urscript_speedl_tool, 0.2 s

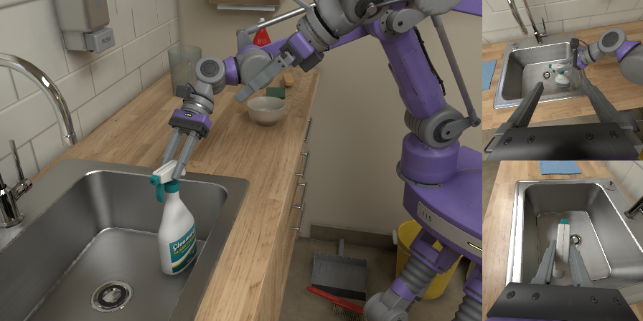R -155 459 760, -35 65 -67, -89 0 47, 24. L 13 259 723, -70 68 22, 30 0 95, 80. Camera 545, -1 49 87, 100 1 0

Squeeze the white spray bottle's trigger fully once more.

speedl(in_tool([-0.031, 0.000, 0.024, 0.00, 0.00, 0.00]), a=5) # right
rq_move(255) # right
speedl(in_tool([0.000, 0.000, 0.000, 0.00, 0.00, 0.00]), a=5) # left
rq_move(0) # left
